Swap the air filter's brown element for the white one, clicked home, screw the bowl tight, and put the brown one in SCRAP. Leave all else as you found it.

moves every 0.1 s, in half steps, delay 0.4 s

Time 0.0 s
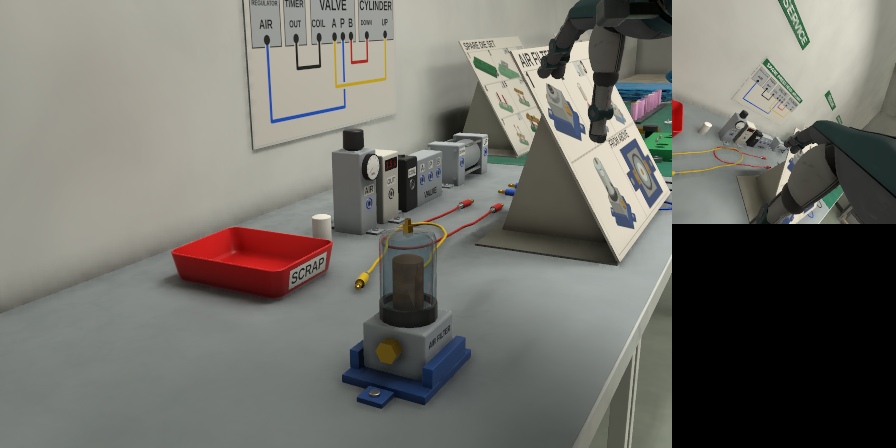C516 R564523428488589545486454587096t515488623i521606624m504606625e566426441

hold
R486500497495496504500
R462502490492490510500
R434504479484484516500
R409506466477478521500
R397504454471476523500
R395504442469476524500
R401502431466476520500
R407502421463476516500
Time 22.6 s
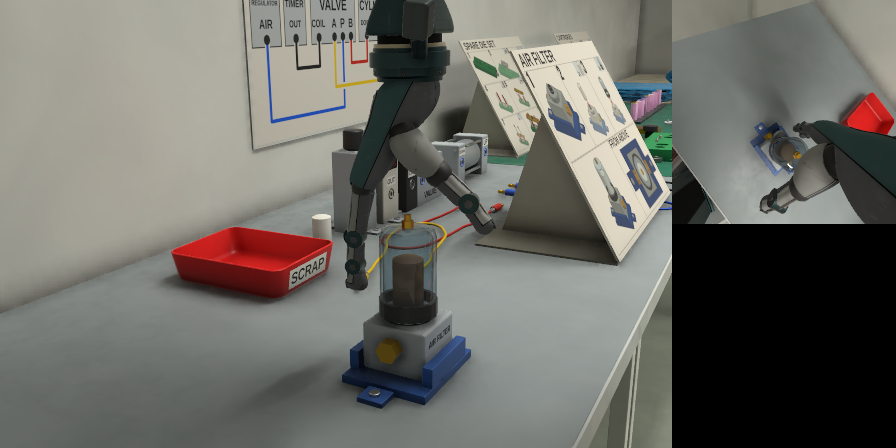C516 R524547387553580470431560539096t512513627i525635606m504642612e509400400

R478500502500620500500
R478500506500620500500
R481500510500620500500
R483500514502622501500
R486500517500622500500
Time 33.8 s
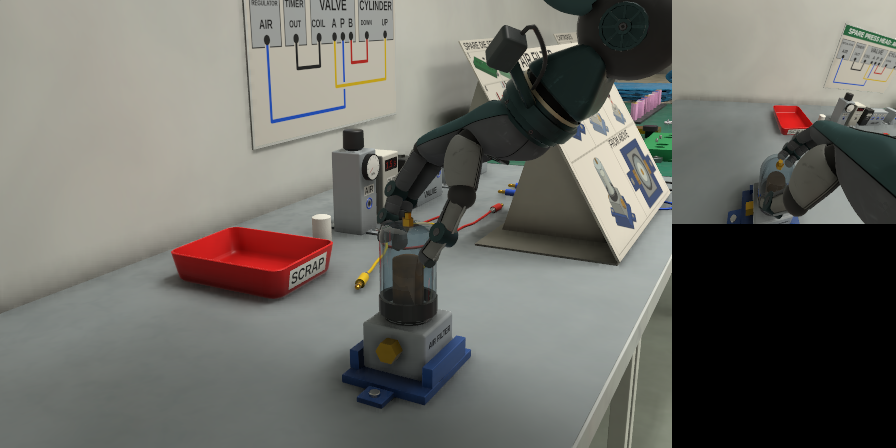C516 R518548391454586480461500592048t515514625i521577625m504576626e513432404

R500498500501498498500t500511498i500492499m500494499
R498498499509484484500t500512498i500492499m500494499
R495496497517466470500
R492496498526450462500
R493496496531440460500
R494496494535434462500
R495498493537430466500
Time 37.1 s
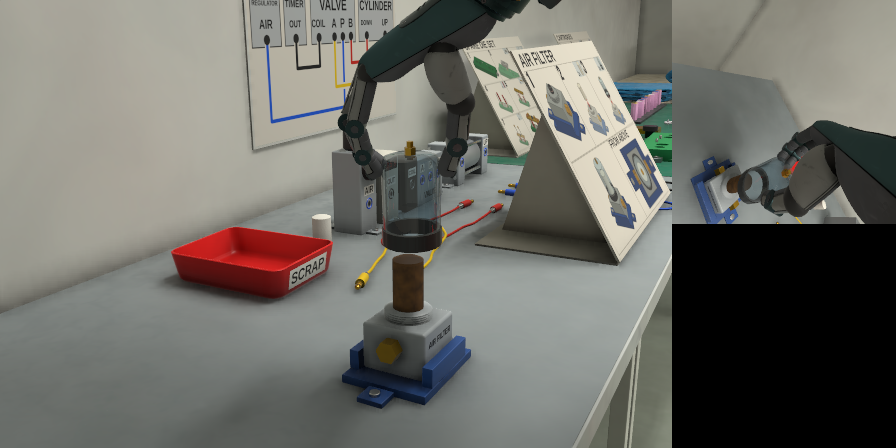C516 R518531391504599516403500525044t515516624i521575625m504575625e508400397

R418486466498480503500
R396502449498476503500
R386514434497474505500
R394522427497474505500
R420552435498480503500
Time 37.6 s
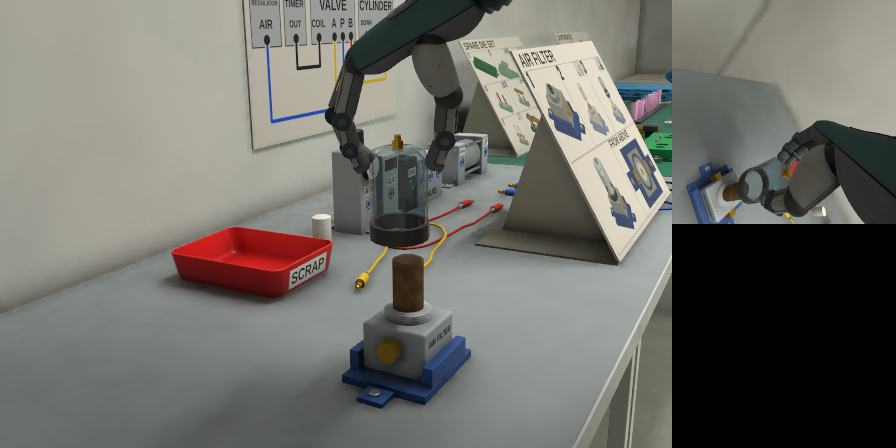C516 R513529389503599516402499522044t515516624i521575625m504575625e507396394

R446580449498486503500
R473600471
R489602487499496502500
R500590496
R502570497
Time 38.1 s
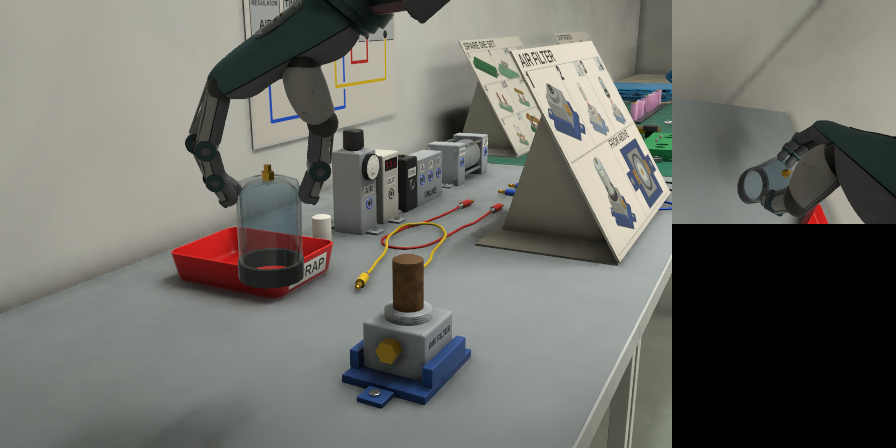C516 R488534375496599514400496500044t515516624i521575625m504575625e501396374

R501548498
R502534501
R502518501
Rt502510499m501493498
hold
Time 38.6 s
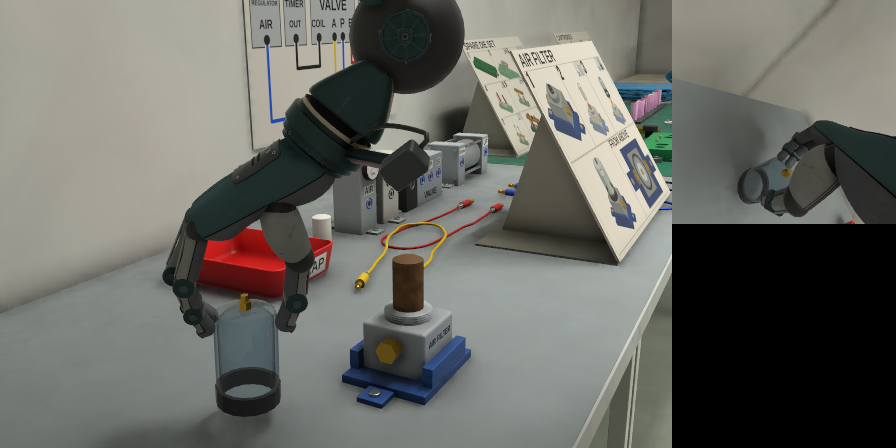C516 R484557371495599514400495497044t515516624i521575625m504575625e499419371

hold
R504506500t501505500i499496500m501496500
R504502500t500501500i500501500m500500501
R504496500t500498500i500502500m500502500
R503482499t500496500i500504500m500504500
R503446499t500493500i500506500m500508499
R502410501498502499500t501494500i500506500
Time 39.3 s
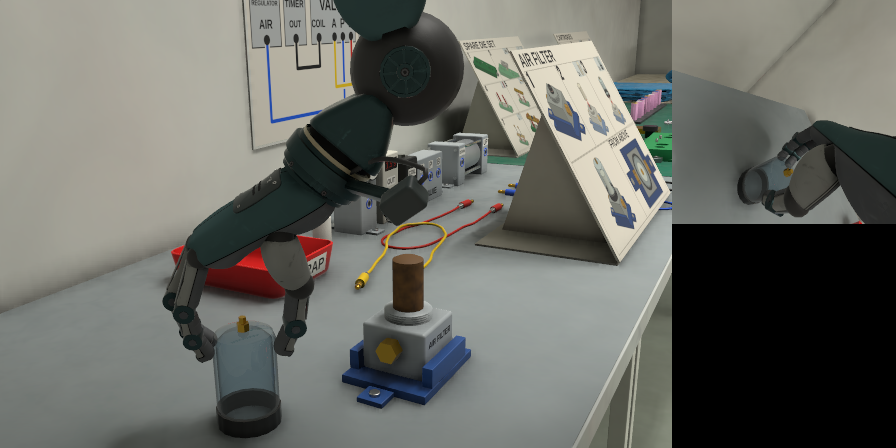C516 R483561371494599514400495497044t514517624i521576625m504576625e499423371

R512392511496510500500t501497500m500504499
R527394526487524502500i500501500
R552424550476546505500m501499500
R577456568468566508500
R594480573464578512500
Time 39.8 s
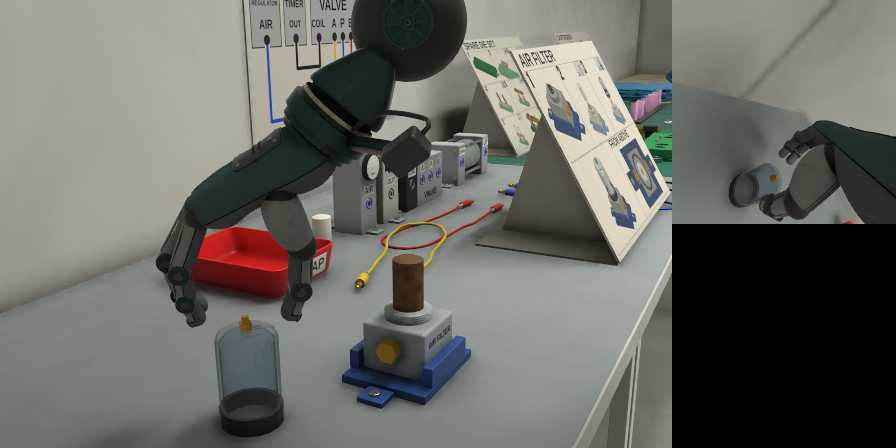C516 R484551371495599513400495497058t514510624i521583625m504584625e498413371

R600490567462582515500
R603498557462582518500
R600506547464580519500
R578536532470568520500
R553566520477552521500
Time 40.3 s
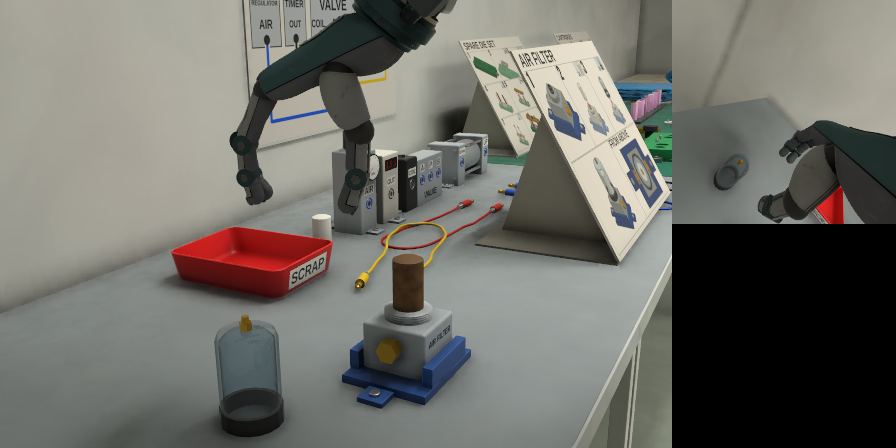C516 R498534382491599495409494541059t515510624i521584625m504584625e503400385

R525578509487534520500
R508574502493518517500
R500568500496510511500
R500558500495508509500
R500534500
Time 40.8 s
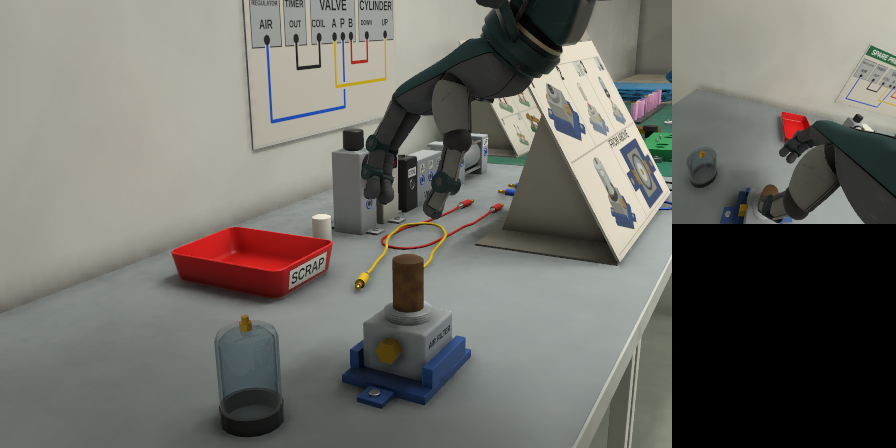C516 R518540391466592480450501587059t515510624i521584625m504584625e511419404

hold
hold
hold
hold
hold
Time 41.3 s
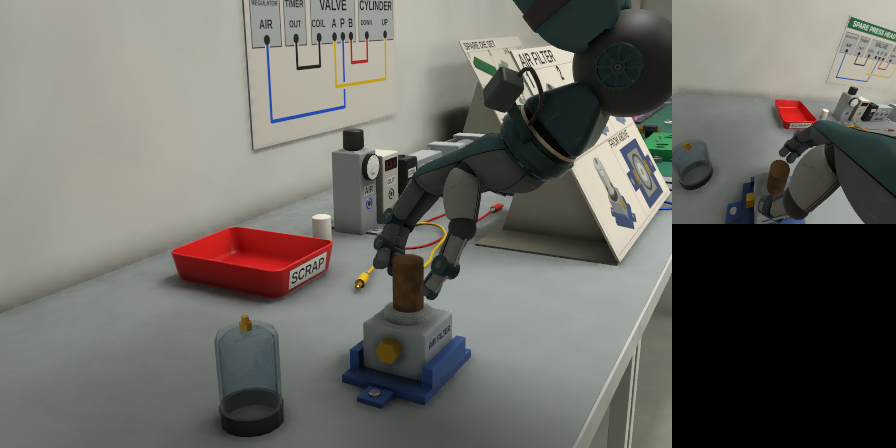C516 R518555391454586480460500592059t515510624i521584625m504584625e514438403

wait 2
Rt500506500i500495500m500495500
hold
Ri500495500m500495500
Rt500504500i500495500m500495500
Rt500504500i500495500m500495500
Ri500495500m500495500
Rt500503500i500495500m500495500
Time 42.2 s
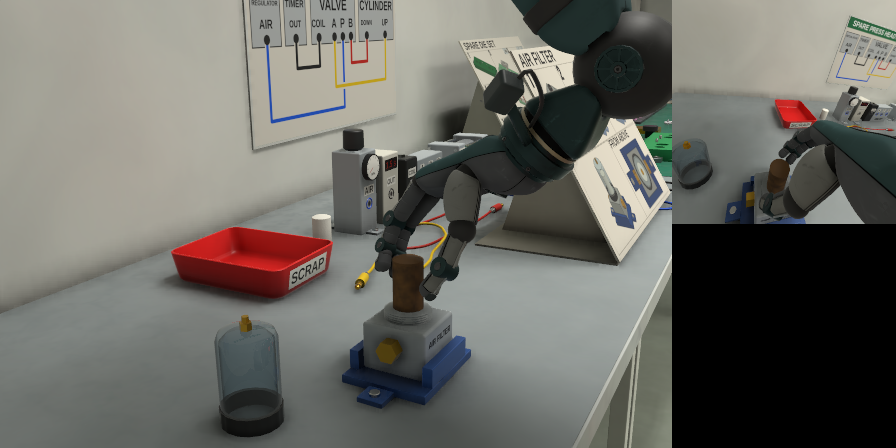C516 R518555391454587480460500592052t515513624i521580625m504580625e514438403

Rt500503500i500495500m500495500
Rt500504500i500495500m500495500
Ri500495500m500495500
Rt500504500i500495500m500495500
Ri500495500m500495500
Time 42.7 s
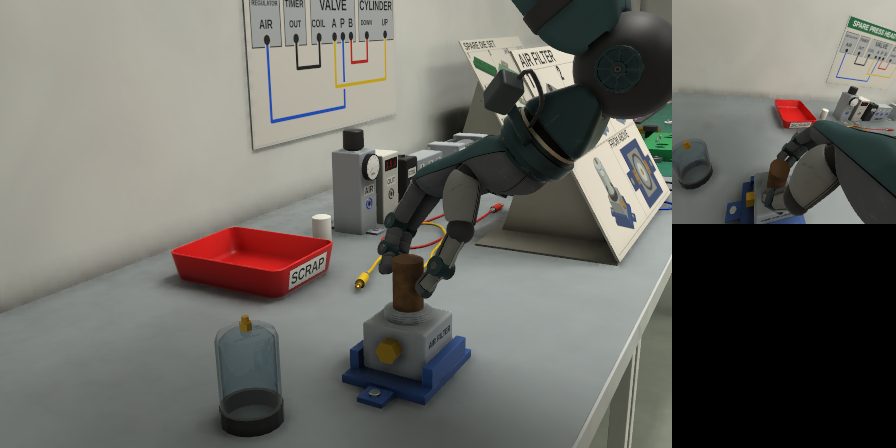C516 R518555391454587480460500592040t515518624i521573625m505573625e514438403

Rt500504500i500495500m500495500
Rt500504500i500495500m500495500
Rt500504500i500500499m499500500
Rt500504501i500501500
R500500500t500503499i500495499m500498499
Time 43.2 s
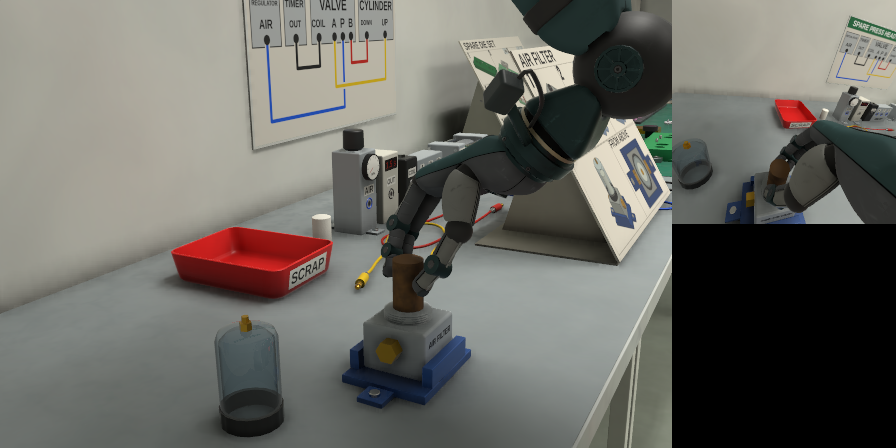C516 R518555391454587480460500592027t515523624i521565625m505565625e514438403

Rt501511497i499488497m500494498
Rt501519494i499483495m501491497
Rt502522493i499484494
R501494498t502523492i499484494m500492497
R501482498
R500464500t503522493m500492497
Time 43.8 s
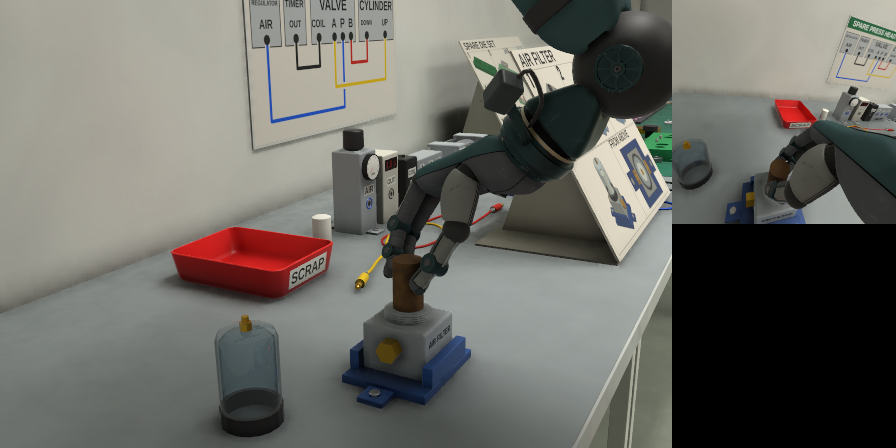C516 R518555391454587480460500592020t515527624i521563625m504563625e514438403

R499444502
R485432515500502500500
R464428535499504502500
R442446559499506502500
R426476580500508500500
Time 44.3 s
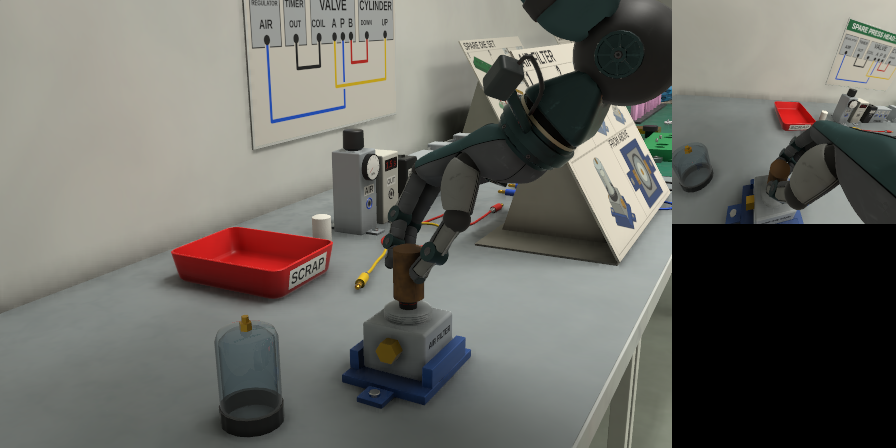C516 R518551391454587480460500592018t515528624i521562625m503561625e514435404

R418500594500510500500
R420510602500510500500
R424510607500512500500
R431508611502512501500
R438510615502512501500
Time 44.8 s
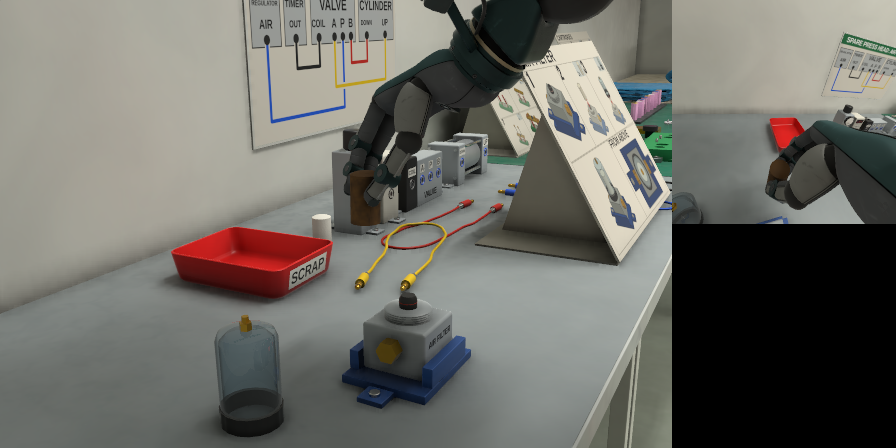C516 R507538402453586482464500593018t515528624i521562625m504561625e513414408

R442510616500512500500
R449518616500512500500
R457532611500510500500
R469556593501508498500
R481580567502506501500
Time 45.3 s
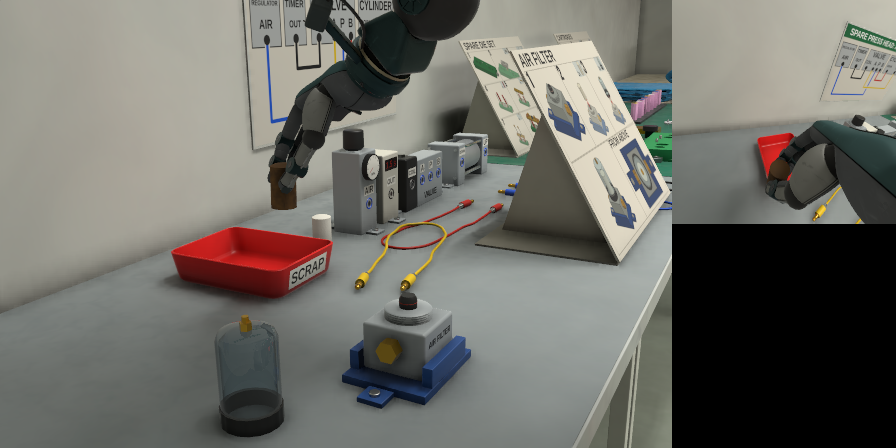C516 R488540429451586486473500596018t515528624i521562625m504561625e518409414

R494592540502504501500
R502592517
R504578505
R504558500
R504534500
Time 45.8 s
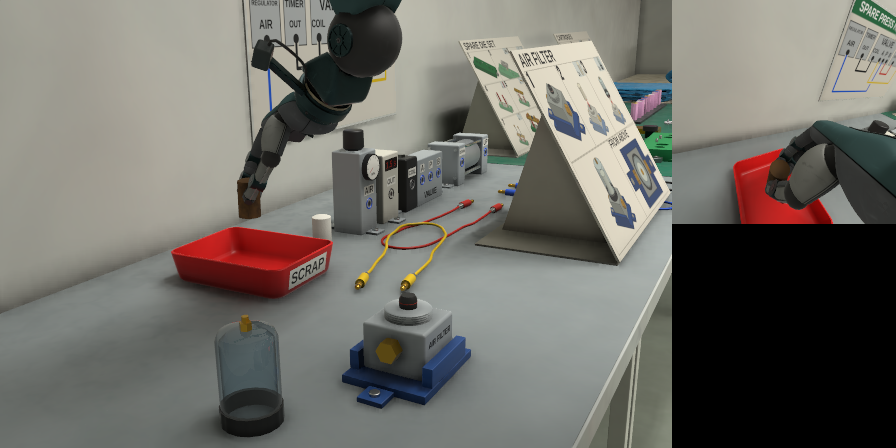C516 R476552454450586490481501598018t516528624i521562625m504561625e523421419

R504516500
hold
Rt501523492
hold
Rt500512497i500492498m500497499
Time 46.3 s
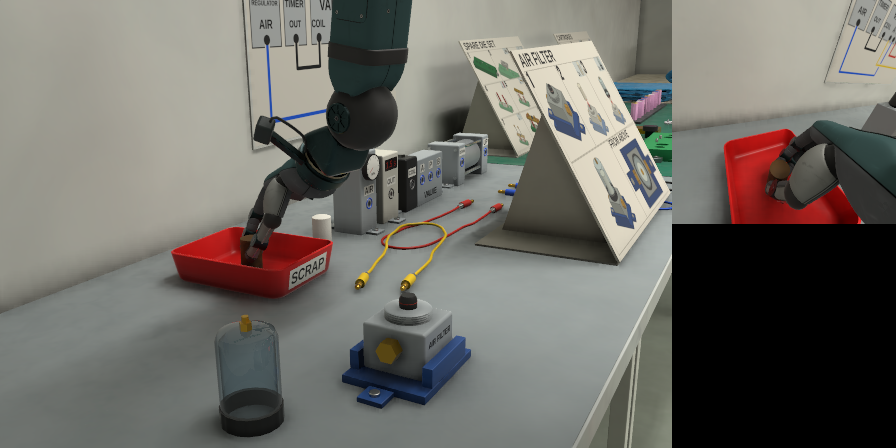C516 R476569456450586491482500598018t516528624i521562625m504561625e526440417

Rt501500500i500499500m500499500
Rt500498500i500502500m500502500
Rt500496500i500504500m500504500
Rt499491500i500512500m500512500
Rt499488500i500515500m500515500
Rt499493500i500511500
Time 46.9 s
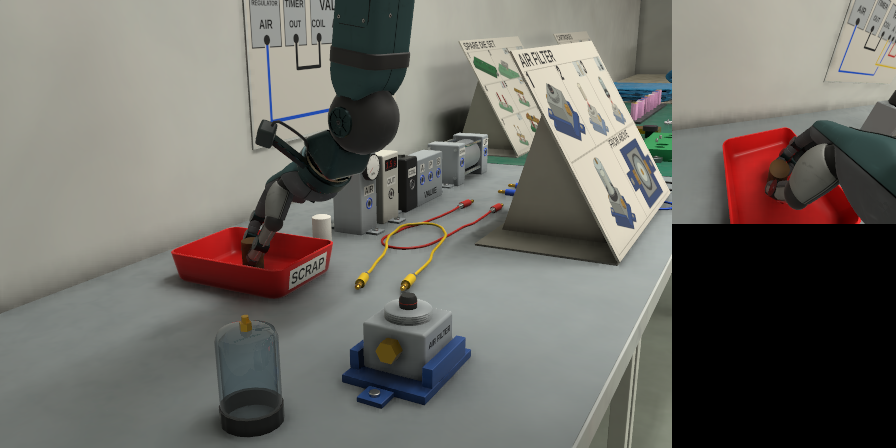C516 R476569456450586491482500598020t516527624i521562626m503561625e527441417

Ri500504500
hold
Rm501500500
R500484500
R500456500
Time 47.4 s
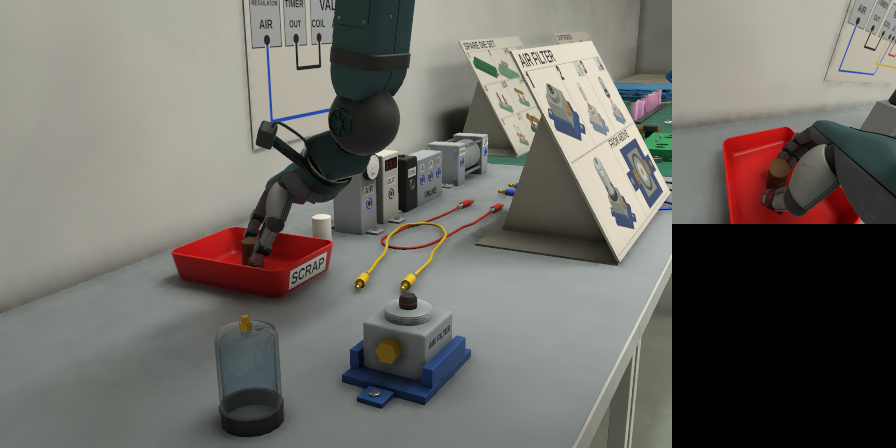C516 R476570456450586491482500598046t515516624i521577626m503576625e527441417

R500424504501500498500
R503400511502498497500
R514396528504494489500
R529408555510488478500
R543440579513482468500
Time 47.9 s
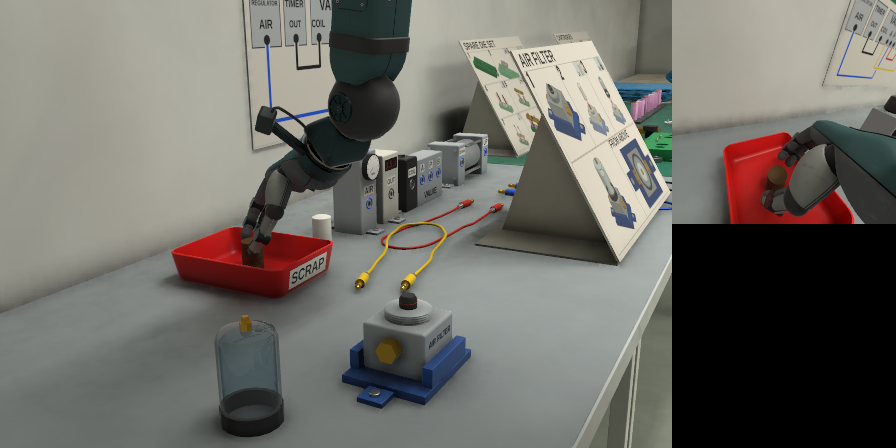C516 R477564456450586491482500598046t515516624i521577626m504577625e526437418

R554476592514478462500
R558510589513472459500
R554536580514468458500
R545550566512468463500
R535552549508472470500
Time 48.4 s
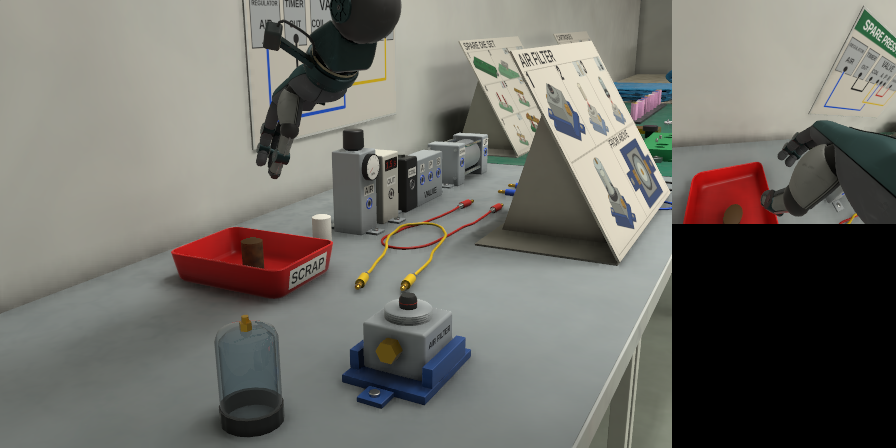C516 R484543469466594494473496596046t515516624i521577626m504577625e528413424

R522538531506480481500
R511518513
R504504505501498498500
hold
hold
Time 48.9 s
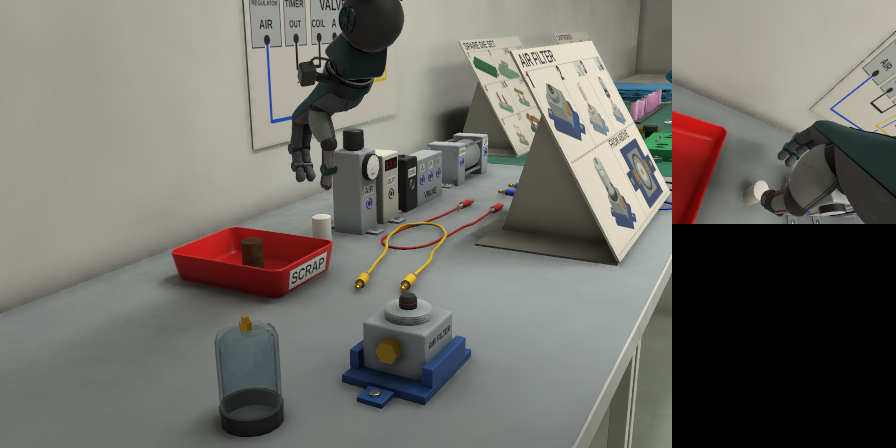C516 R496553486498600499448500586046t515516624i521577626m504577625e536421430

hold
R499516497t500503500i500497499m500499500
R500536496t501511499i500492499m500497500
R501552494t500504500i500496500m500499500
R501554494502500501500t501512498i500492499m500495499
R501550494t500497500i500503500m500499500
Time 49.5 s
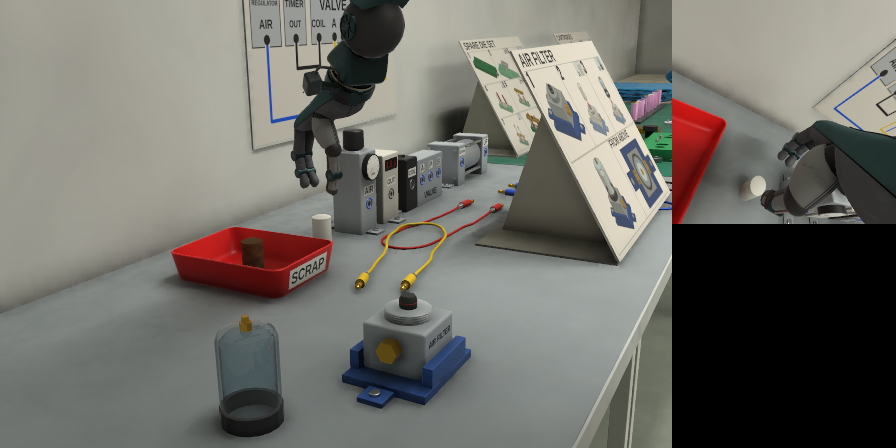C516 R497555487500600500446500584046t515516624i521577626m504577625e537424430

R501542494
R500524496
hold
R500500500
hold
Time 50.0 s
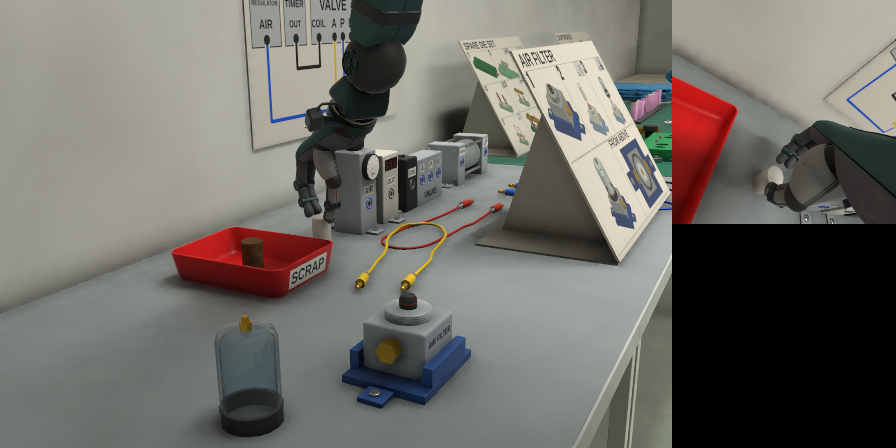C516 R497566485500600500446500584030t516526623i521569625m505573625e538436428

hold
Rt500504500i500496500m500496500
hold
Ri500496500m500495500
Rt500503500i500496500m500496500
Ri500496500m500496500
Rt500502500i500496500m500496500
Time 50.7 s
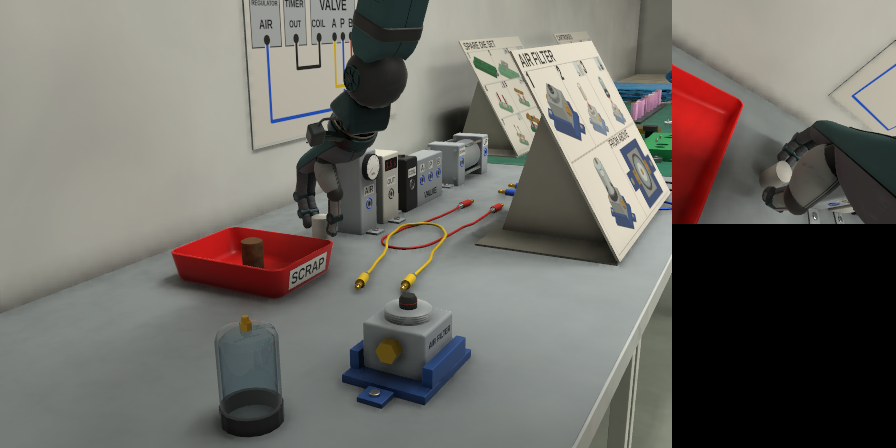C516 R497569485500600500446500584038t515521624i521574625m504574625e539439427

Rt500503500i500496500m500496500
Ri500496500m500496500
Rt500503500i500496500m500496500
Rt499498500i500496500m500495500
Rt500502500i500499500m500499500
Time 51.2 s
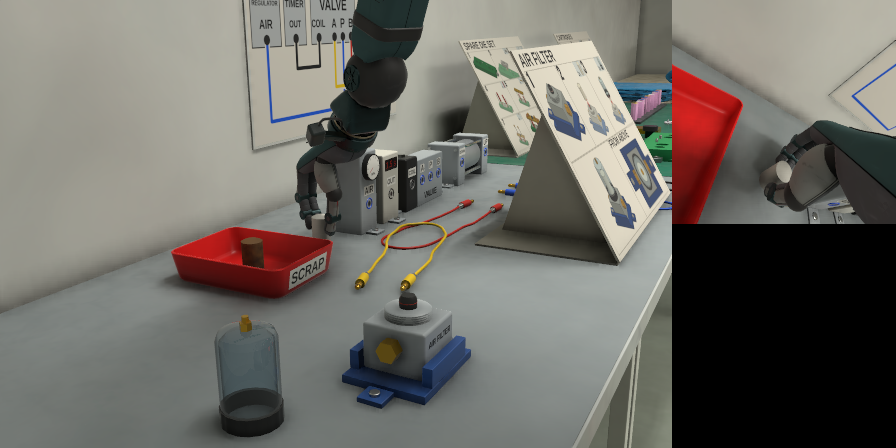C516 R497569485500600500446500584027t516525624i521567625m505567625e539439427

Rt501512497i500494498m500498498
Rt502522493i500490496m500496497
Rt502523492i499487495m500494497
R500484500t501521493i499486495m500492497
R500452500t501520494
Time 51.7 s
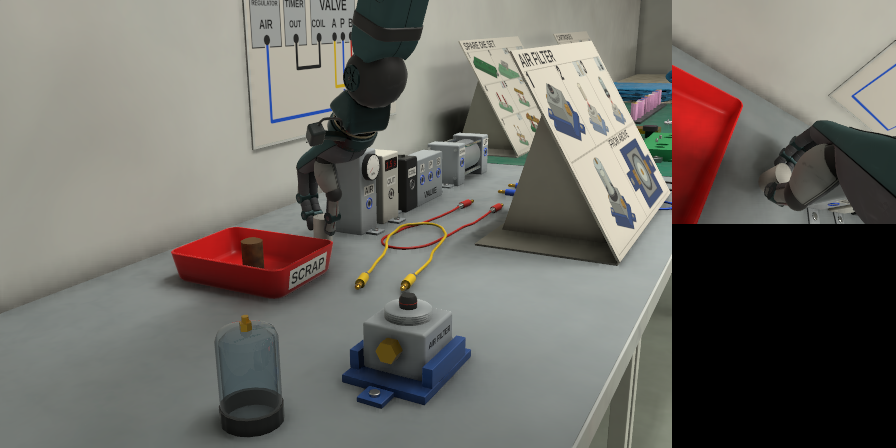C516 R497569485500600500446500584022t515525624i521563625m505562626e539439427

R498418499500498500500
R498396495
R495398472498496499500
R490420435498490499500
R487452404498486499500
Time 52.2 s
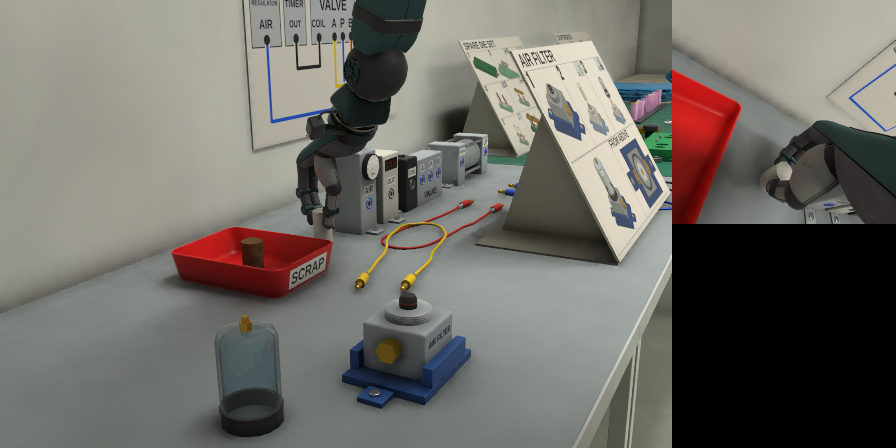C516 R497565485500600500446500584018t516529623i521562625m504562625e538435428

R488480386498484499500
R492496379498484499500
R497500377500484500500
R504500378500482500500
R509502377498482499500
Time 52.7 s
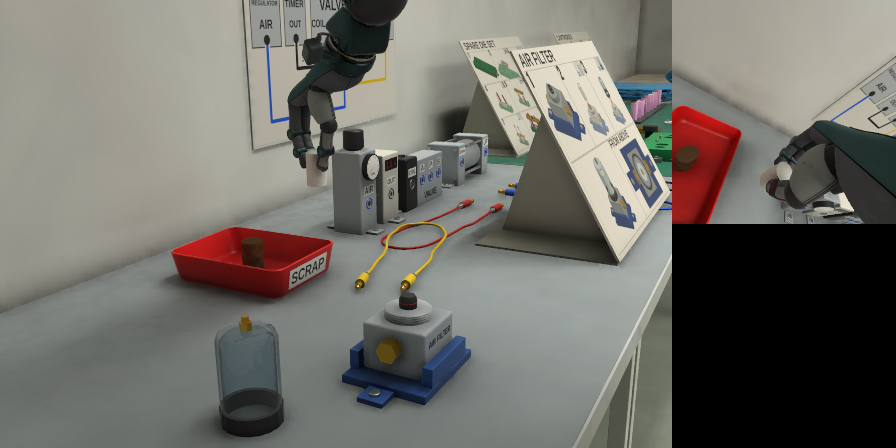C516 R496544474500600501441499581018t516530624i521562625m504562625e533409428

R515502378498484499500
R522500379498484499500
R528500380500482500500
R533502383500482500500
R541502385498482499500
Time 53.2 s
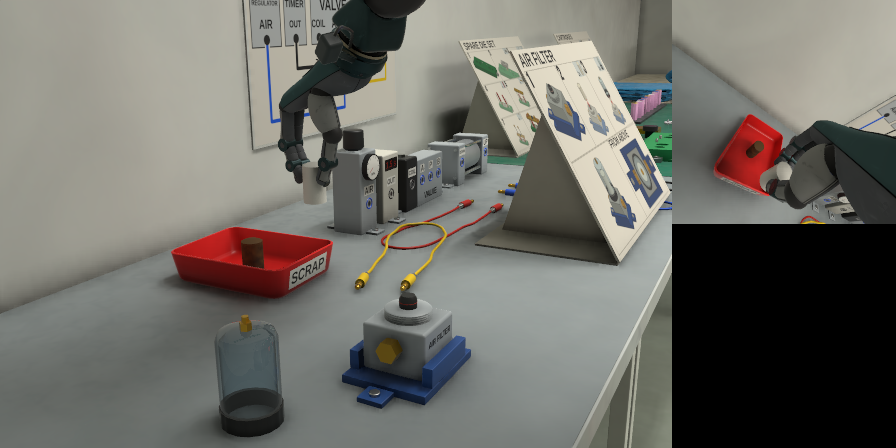C516 R496544443500600501430499571018t516529624i521562625m504562625e524403420

R546502388498482499500
R554502390500482500500
R560504396500482500500
R551516416498486499500
R531536449498492499500
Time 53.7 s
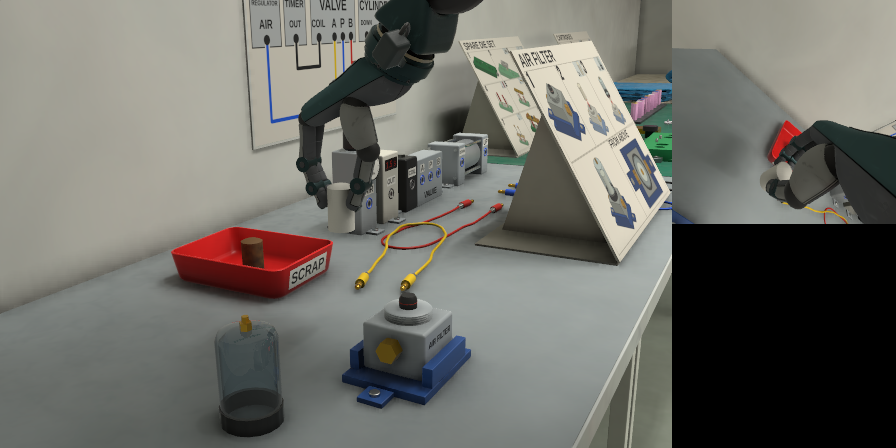C516 R504544413500600501420500559018t516529624i521562625m504562625e515405410

R513540477500496500500
R504524493
R501506498500500500500
hold
hold
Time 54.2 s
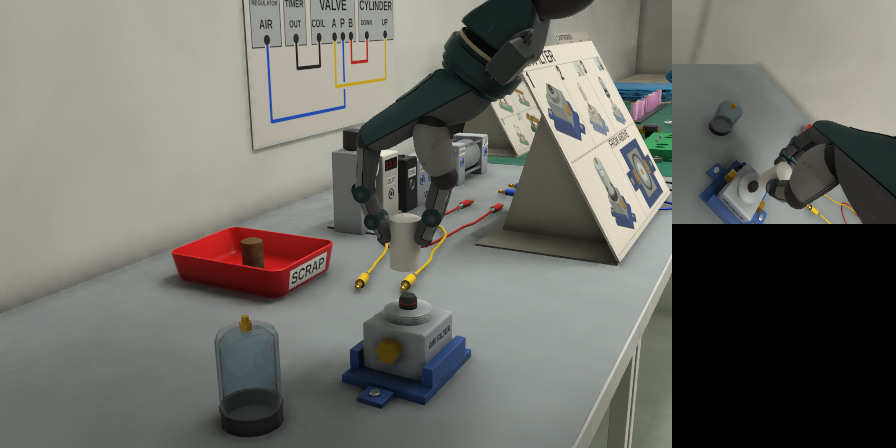C516 R517547391500600500412500548018t516529624i521562625m504562625e508416401

hold
R498506499
R497510498
R497514498498500499500
R498514499
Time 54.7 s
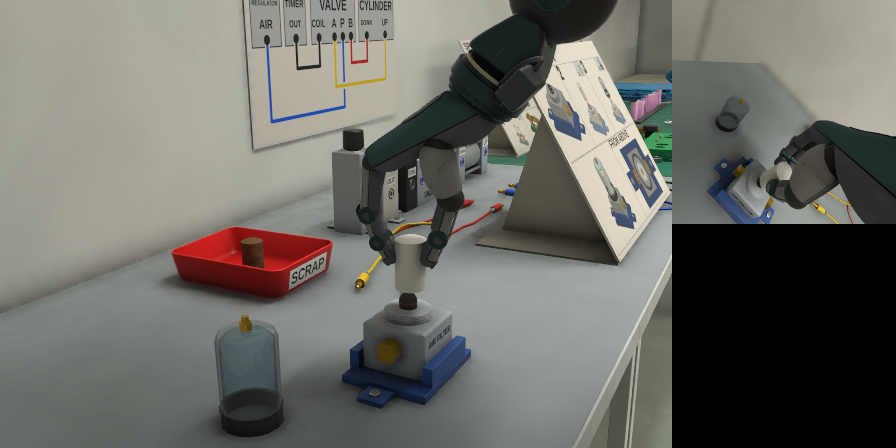C516 R517550390500600500412500547018t516529624i521562625m504562625e508419400

R500514500500500500500
R500512500
R500508500
hold
hold
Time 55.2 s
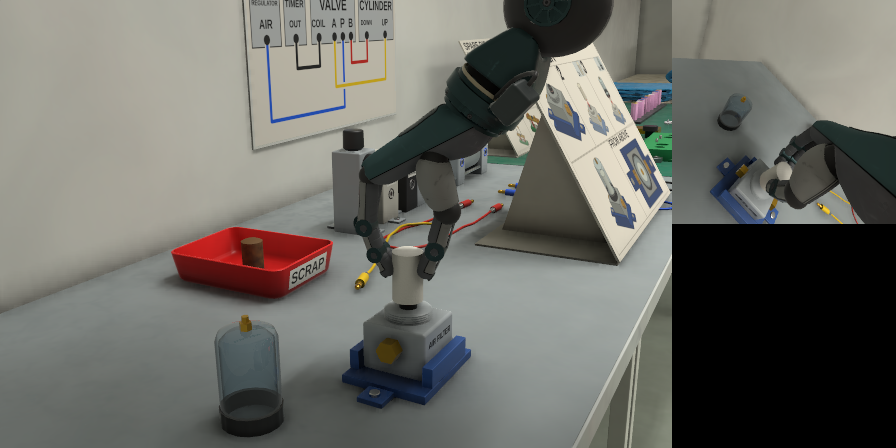C516 R517553390501600500412501548018t516529624i521562625m504562625e508421399

R500506500t501524491i499484494m501491497
R500510500t501525491
R501514498t501526490i499483493m501490496
R501518498
R500522500
R500522500t503527490i500483494m500490497
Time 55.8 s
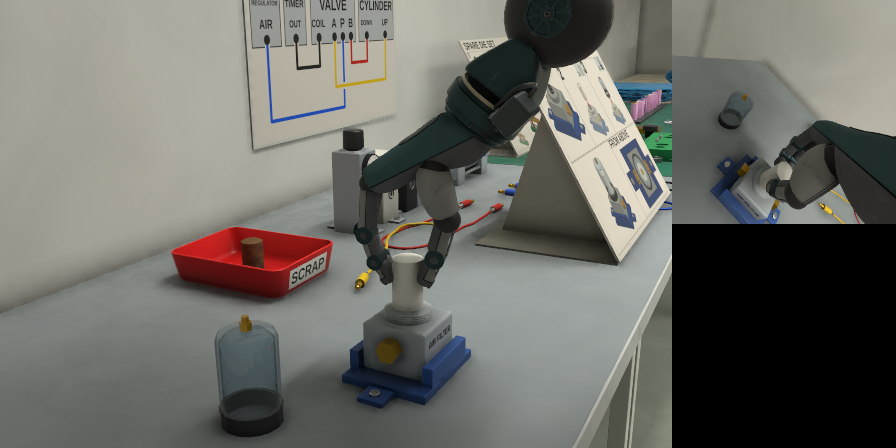C516 R517554390500600500412500547018t516530624i521562625m504562625e508423399

R503522499
hold
hold
hold
R501510498
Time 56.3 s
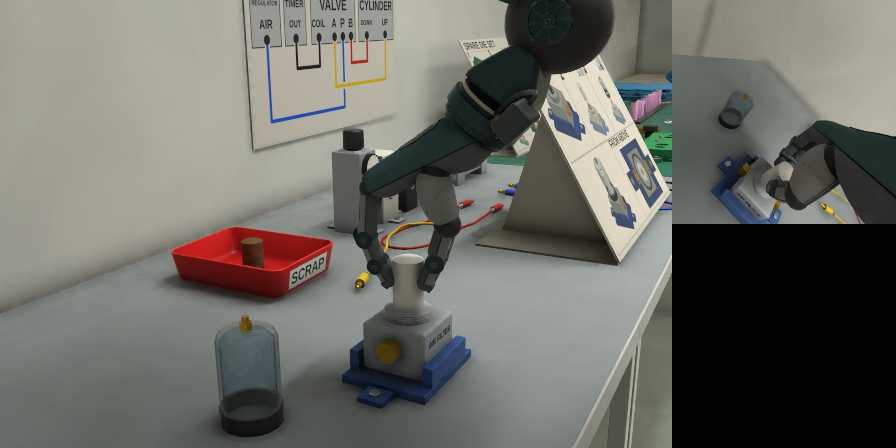C516 R517555390500600500412500547017t516529623i522560624m505562624e508424399

R500506500
R500500500
R500496500
hold
R500498500
hold
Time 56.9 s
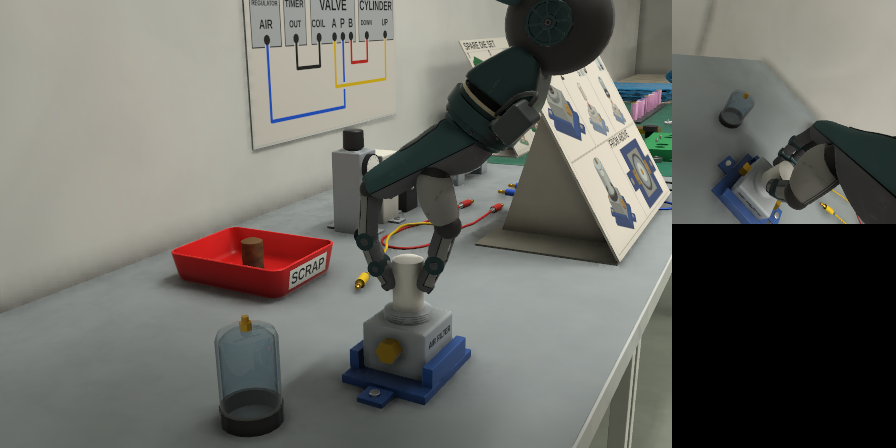C516 R517556390500600500412500547017t516529623i523560624m504562625e508424399

hold
R500496500
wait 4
R500496500t501514496i498492497m500494498
R500494500t500501500i500499500m500499500
R500492500t500498500i500502500m500502500
R503490499t500497500i501504500m500504500
R503482499t500491499i500511500m500512499
R500468500t500478500i500526500m500522500
R492436498503494499500t499476500i499527500m500520500
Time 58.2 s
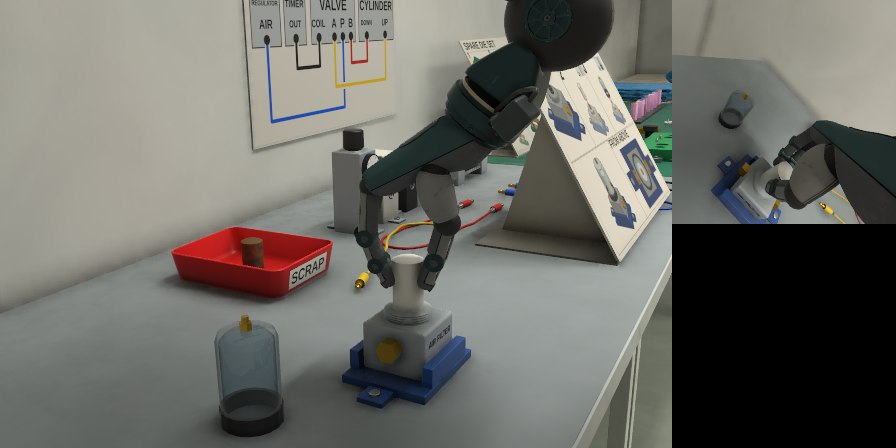C516 R517555390500600500412500547019t516528624i522561625m504563626e508423399

R484414491507484499500m500518500
R467426482516466500500i499508500
R454456472526450498500i499502500
R444480464530442499500
R442492461531442501500
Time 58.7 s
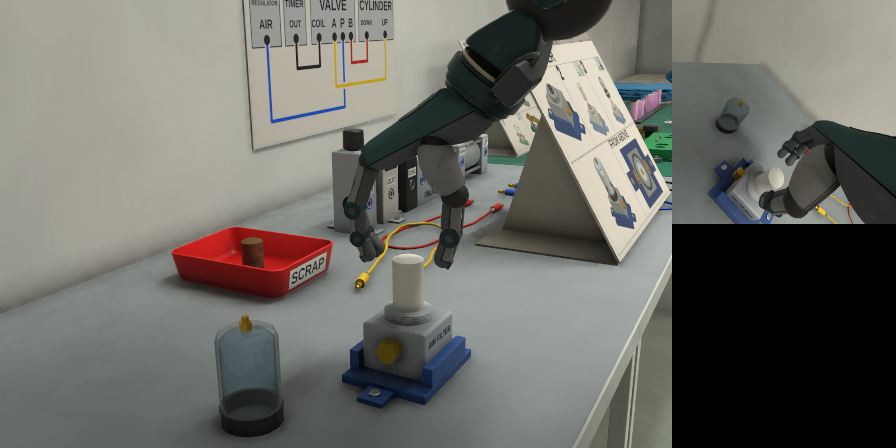C516 R516547390500600501411500546060t516509624i523585626m504583626e507416399

R444496457533442502500
R446496454533442502500
R445494451534444505500
R447498447536444506500
R452508446535448508500
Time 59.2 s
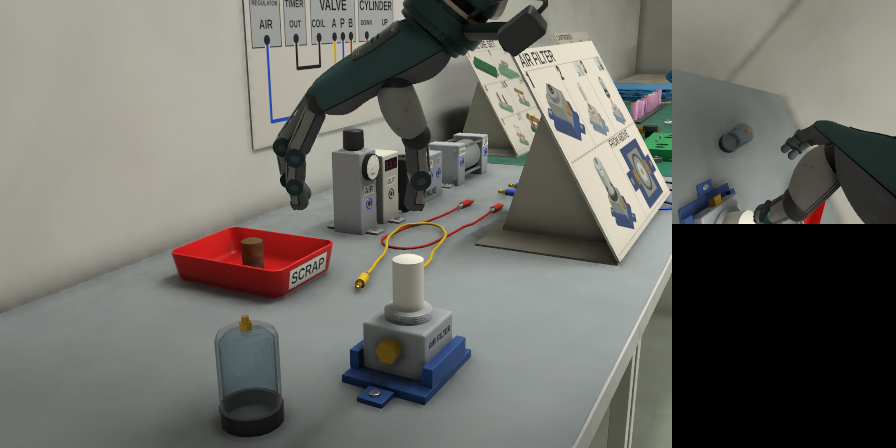C516 R505536384496597522400495506077t515501624i521592625m504593626e502404386

R458520447530452508500
R472538464519470506500
R487550482508486502500
R498538495
R501516498
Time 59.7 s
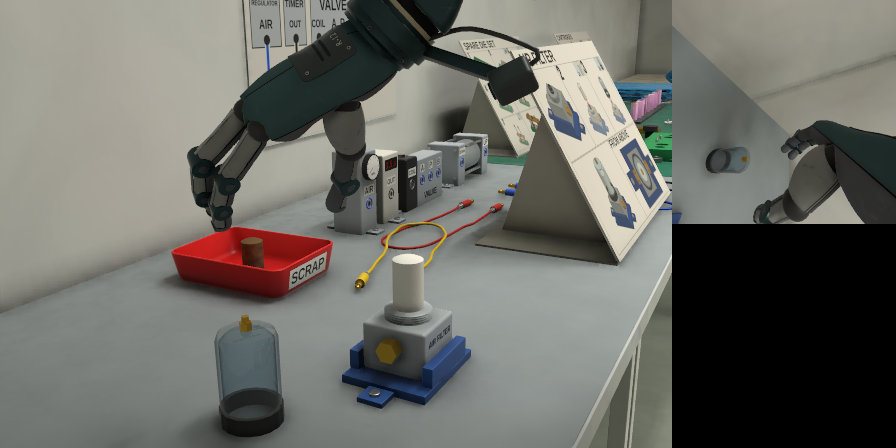C516 R490535373476586544410497456077t515501624i521592625m504593626e498405369

hold
R501500498500500500500
hold
hold
R498522503t500506500i500494500m500495500
